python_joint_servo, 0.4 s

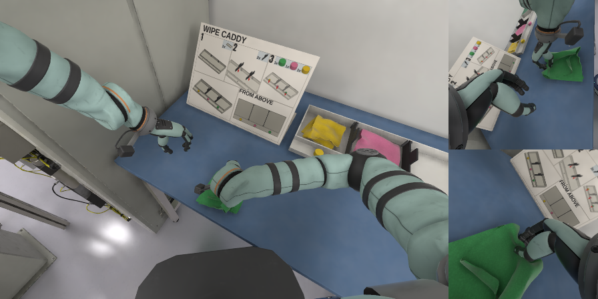R joints 53 31 -78 116 61 -127 152, 386 -62 13, 1 0 -100, 96 -28 1, 1, tips 14 33 103, 20 47 105, 6 46 105. L joints 125 41 -145 111 59 15 41, 437 82 133, 0 0 -100, -27 96 0, 28, tips 13 -19 104, 20 -60 105, 5 -60 105. Torso joints 280. Base. Camera 114 -8 577, 57 -7 -82, -11 -99 1
right.servo_j([0.930, 0.546, -1.361, 2.033, 1.068, -2.215, 2.644])
right.gripper.move(0.001)
right.move_thumb(0.014, 0.033, 0.103)
right.move_index(0.020, 0.047, 0.105)
right.move_middle(0.006, 0.046, 0.105)
left.servo_j([2.190, 0.712, -2.539, 1.934, 1.021, 0.265, 0.707])
left.gripper.move(0.028)
left.move_thumb(0.013, -0.019, 0.104)
left.move_index(0.020, -0.060, 0.105)
left.move_middle(0.005, -0.060, 0.105)
torso.move(0.280)
base.move(0.000, 0.000, 0.000)

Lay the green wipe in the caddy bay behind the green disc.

right.servo_j([0.929, 0.544, -1.356, 2.039, 1.084, -2.230, 2.649])
right.gripper.move(0.000)
right.move_thumb(0.014, 0.045, 0.099)
right.move_index(0.018, 0.038, 0.102)
right.move_middle(0.005, 0.037, 0.101)
left.servo_j([2.191, 0.712, -2.539, 1.935, 1.022, 0.265, 0.707])
